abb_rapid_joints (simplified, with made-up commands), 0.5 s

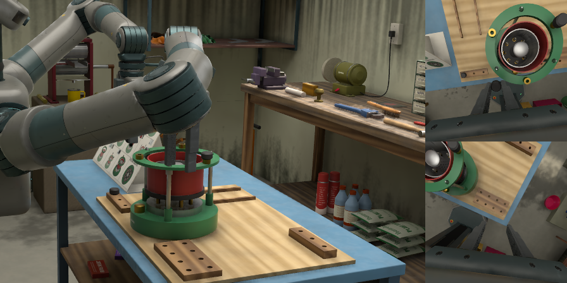R joints 126 58 -96 129 -60 98 -126, 414 -284 267, 0 0 -100, 30 -95 0, 60. L joints 127 31 -102 126 -59 79 -91, 422 98 241, 0 1 -100, 0 -100 -1, 28. Torso joints 626. Base. Camera -116 -1632 646, 40 89 -22, 92 -40 4
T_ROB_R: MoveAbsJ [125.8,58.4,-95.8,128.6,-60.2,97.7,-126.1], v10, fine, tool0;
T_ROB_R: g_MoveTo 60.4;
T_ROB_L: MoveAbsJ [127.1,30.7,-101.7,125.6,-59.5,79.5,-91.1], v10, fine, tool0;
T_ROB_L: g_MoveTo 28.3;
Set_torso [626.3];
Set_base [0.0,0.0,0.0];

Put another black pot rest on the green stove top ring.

T_ROB_R: MoveAbsJ [125.8,58.3,-95.7,128.5,-60.1,97.7,-126.0], v10, fine, tool0;
T_ROB_L: MoveAbsJ [127.5,17.7,-99.3,118.3,-56.9,76.8,-86.2], v200, fine, tool0;
T_ROB_L: g_MoveTo 19.2;
Set_base [0.0,-0.1,0.0];
